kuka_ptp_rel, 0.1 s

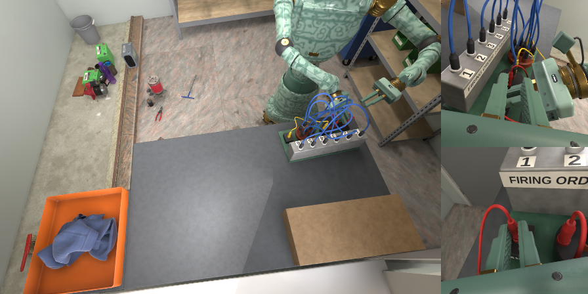R joints 80 -5 -89 57 -144 34 25, 636 184 70, 58 62 -54, 73 -68 0, 11. L joints 62 59 -52 97 -82 41 -50, 604 223 181, 58 -73 -36, -79 -61 -1, 18. Torso joints 317. Base. Camera 1374 -189 1028, -42 -18 -89, -27 96 -7

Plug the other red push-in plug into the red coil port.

R: PTP_REL {A1 0.15, A2 -0.35, A3 -0.30, A4 -0.97, A5 2.23, A6 -0.29, A7 -1.74}
R: GRIP(0.4)
L: PTP_REL {A1 0.00, A2 -0.02, A3 0.01, A4 -0.06, A5 0.04, A6 0.04, A7 -0.07}
